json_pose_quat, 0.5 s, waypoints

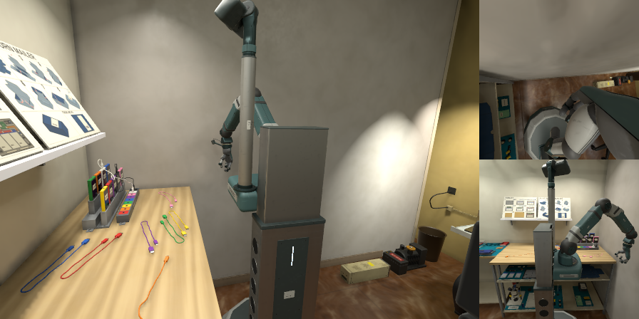R 503 152 137, -53 42 -74, 42 -63 -66, 16, tips 17 26 107, 17 68 108, 6 44 75. Base. Camera -892 416 501, 95 -25 -20, -25 -97 3
{"arm": {"position": [0.503, 0.152, 0.137], "rotation": [0.305, -0.882, -0.303, 0.194], "gripper": 0.016, "thumb": [0.017, 0.026, 0.107], "index": [0.017, 0.068, 0.108], "middle": [0.006, 0.044, 0.075]}, "base": [0.000, 0.000, 0.000]}

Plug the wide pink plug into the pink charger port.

{"arm": {"position": [0.429, 0.327, 0.098], "rotation": [0.197, -0.922, -0.152, 0.298], "gripper": 0.015, "thumb": [0.017, 0.025, 0.107], "middle": [0.006, 0.044, 0.074]}}
